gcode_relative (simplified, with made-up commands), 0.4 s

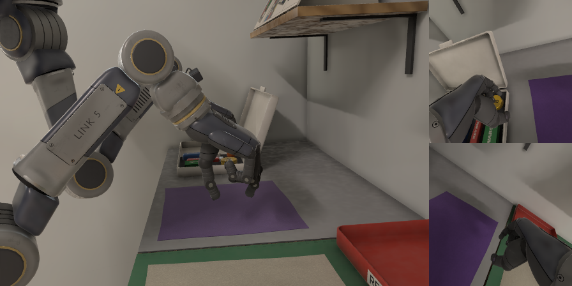R 447 -24 80, -1 13 -99, 100 2 0, 24, tips 16 20 124, 15 74 125, 6 43 74, -10 40 66, -21 39 59. L 462 306 68, 12 -22 -97, -89 -45 -1, 25, tips 15 -19 124, 15 -75 126, 6 -43 74, -10 -40 66, -22 -40 58. Base. Camera 396 -544 274, 5 97 -22, 100 -6 -5

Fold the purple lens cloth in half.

T1 G91 G1 X-0.3 Y25.6 Z-23.1 A1.2 B-0.2 C-0.1 S25.0
T1 M100 (thumb) -0.6 -1.3 -0.2
T2 G91 G1 X-13.0 Y-59.1 Z0.1 A4.7 B2.1 C-16.0 S25.6
T2 M100 (little) 0.9 1.0 0.6
